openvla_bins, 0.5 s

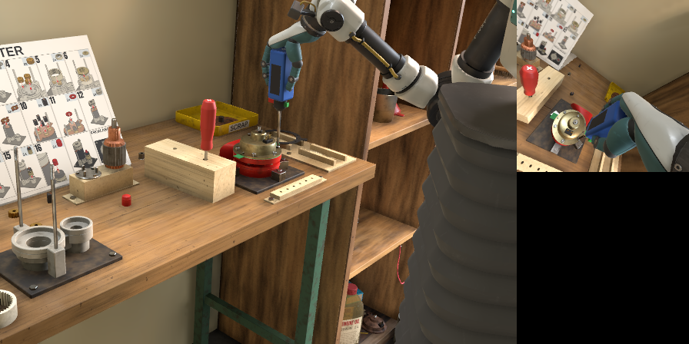R 48 -192 1382, -9 92 37, -74 -31 59, 36, tips 15 23 124, 21 74 125, 3 75 125, -12 72 122, -28 72 109. Base. Camera 557, 7 -92 -38

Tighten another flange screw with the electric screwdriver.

127 128 128 128 128 128 55 128 128 128 128 128 128 128 128 128 128 128 128 128 128 128 128 128 128
